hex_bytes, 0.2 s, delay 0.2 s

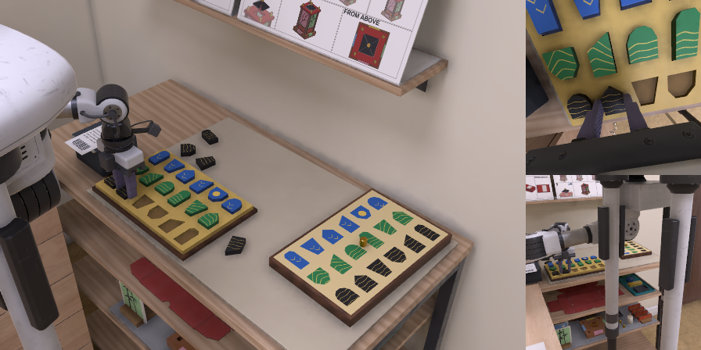R -307 878 1096, 0 100 0, 72 0 -69, 33. Base. Camera 1722, 0 61 79, 100 -1 0

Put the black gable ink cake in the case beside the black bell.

800800800800800800976800800800
